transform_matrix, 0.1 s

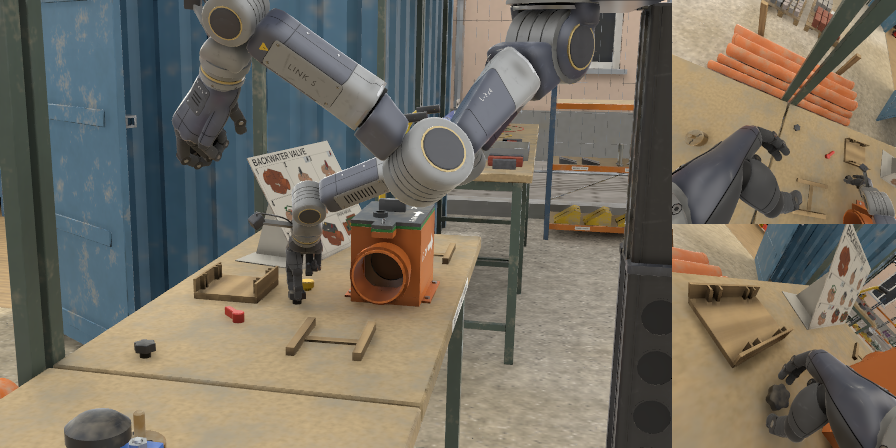R 573 -155 31, 0 0 -100, 36 -93 0, 50, tips 15 14 124, 24 79 126, 7 80 125, -10 40 66, -21 39 59. L 538 343 402, -7 -81 -58, -73 -35 58, 51, tips 15 -13 125, 24 -79 126, 6 -79 125, -10 -40 66, -22 -39 60. Base. Camera 90 1473 544, 23 -95 -21, -97 -24 0
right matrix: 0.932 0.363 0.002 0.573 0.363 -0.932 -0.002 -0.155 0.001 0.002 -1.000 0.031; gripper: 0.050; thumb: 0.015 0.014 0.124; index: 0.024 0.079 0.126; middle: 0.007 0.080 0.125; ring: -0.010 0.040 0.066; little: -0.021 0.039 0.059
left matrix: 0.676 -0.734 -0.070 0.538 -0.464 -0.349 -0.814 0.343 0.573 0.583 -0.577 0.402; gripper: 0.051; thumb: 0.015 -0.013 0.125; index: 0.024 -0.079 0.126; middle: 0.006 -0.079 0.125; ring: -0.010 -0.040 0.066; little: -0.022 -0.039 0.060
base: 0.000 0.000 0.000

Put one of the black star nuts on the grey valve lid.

right matrix: 0.932 0.363 0.001 0.572 0.363 -0.932 -0.003 -0.156 0.000 0.003 -1.000 0.026; gripper: 0.040; thumb: 0.015 0.019 0.124; index: 0.024 0.075 0.126; middle: 0.007 0.075 0.125
left matrix: 0.676 -0.734 -0.070 0.538 -0.464 -0.349 -0.814 0.344 0.573 0.583 -0.576 0.402; middle: 0.006 -0.080 0.125; little: -0.021 -0.039 0.059
